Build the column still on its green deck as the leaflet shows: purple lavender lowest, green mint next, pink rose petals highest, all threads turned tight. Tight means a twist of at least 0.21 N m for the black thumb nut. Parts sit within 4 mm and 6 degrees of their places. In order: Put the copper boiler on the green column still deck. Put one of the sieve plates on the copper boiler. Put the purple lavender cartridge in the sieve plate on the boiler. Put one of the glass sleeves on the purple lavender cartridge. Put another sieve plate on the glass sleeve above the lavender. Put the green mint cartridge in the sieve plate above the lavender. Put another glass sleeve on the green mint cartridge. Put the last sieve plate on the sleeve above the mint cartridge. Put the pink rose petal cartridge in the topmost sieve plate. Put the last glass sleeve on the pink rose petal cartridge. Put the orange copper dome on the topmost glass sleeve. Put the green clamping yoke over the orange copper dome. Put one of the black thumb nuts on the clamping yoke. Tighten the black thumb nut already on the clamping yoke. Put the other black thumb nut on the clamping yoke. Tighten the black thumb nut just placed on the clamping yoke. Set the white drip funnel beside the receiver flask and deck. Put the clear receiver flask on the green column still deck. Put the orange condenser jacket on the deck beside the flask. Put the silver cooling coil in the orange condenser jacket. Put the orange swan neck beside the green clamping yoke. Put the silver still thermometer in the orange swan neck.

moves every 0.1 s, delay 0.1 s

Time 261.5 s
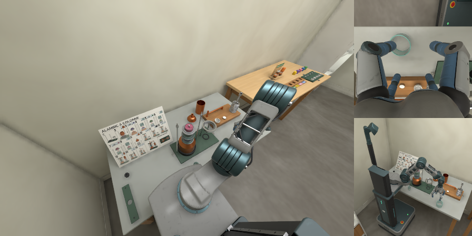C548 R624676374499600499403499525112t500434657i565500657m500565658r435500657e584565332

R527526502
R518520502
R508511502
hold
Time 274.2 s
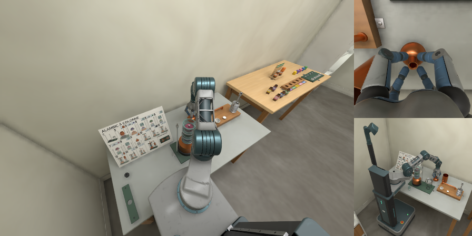C548 R535692432500600500403500525032t500474657i525500657m500525658r474500657e534583375

Rt500504499i494500498m500494498r506500498
Rt500511494i482500490m500482490r517500491
Rt500517490i472500483m500473483r526500484
R500492500t500516491i475500485m500476485r524500486
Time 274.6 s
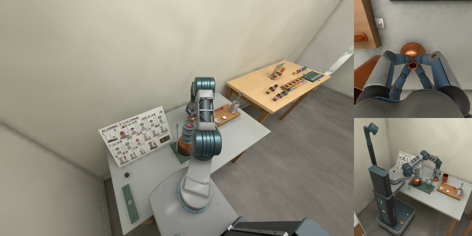C548 R535693432500600500403500525018t500481657i518500657m500518657r481500656e534583375

R500479499t500516491i474500484m500474484r525500485
R499466497t500517490i472500482m500473483r527500483
R497456493t500519489i470500480m500471481r529500481
R494452487t500521487i466500476m500467477r533500477
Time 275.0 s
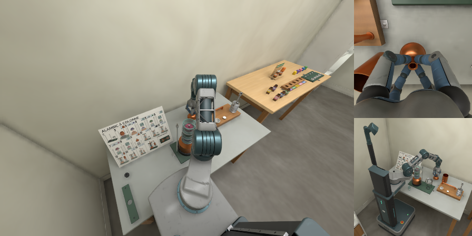C548 R535682431500600501403500525017t500482656i518500656m500517656r482500656e534578372

R491453480t500524485i462500472m500463472r537500473
R488456475t500526483i460500469m500461469r539500470
R485458472e499473467
R484459473e499476467
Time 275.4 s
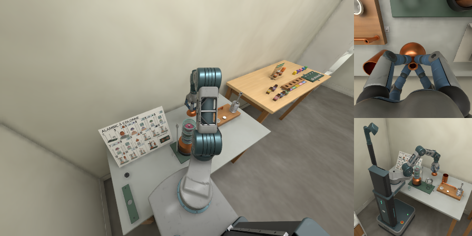C548 R531663422500600501403500525016t500482656i518500656m500517656r482500656e532565360

R486457475e497479468
R486455477
R486454479
R488454480
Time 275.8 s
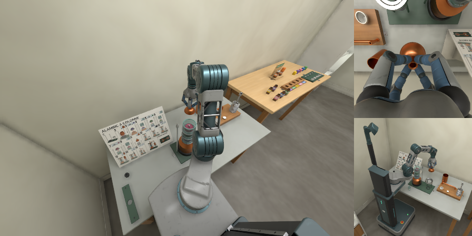C548 R525644412500600501403500525016t500482655i518500656m500517656r482500656e531555345

R488454479
R489455476t500524485
R491457472
R493462466
